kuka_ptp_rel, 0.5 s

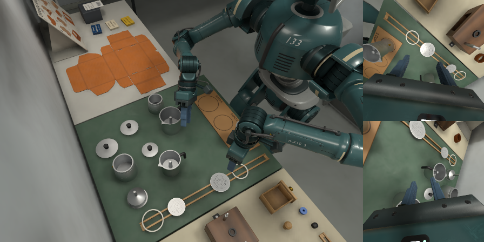R joints 55 26 -56 109 -124 78 -63, 481 4 935, 33 50 -80, 67 48 57, 35. L joints 110 54 -109 111 101 -84 -10, 425 234 974, 0 0 -100, 90 43 0, 70. Torso joints 372. Base. Camera 750 447 1674, -28 -50 -82, -87 49 0

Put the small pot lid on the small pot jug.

R: PTP_REL {A1 20.43, A2 -14.61, A3 -11.44, A4 -42.47, A5 7.78, A6 7.57, A7 -51.33}
L: PTP_REL {A1 -1.19, A2 -1.20, A3 -2.79, A4 -10.57, A5 0.02, A6 1.64, A7 17.64}
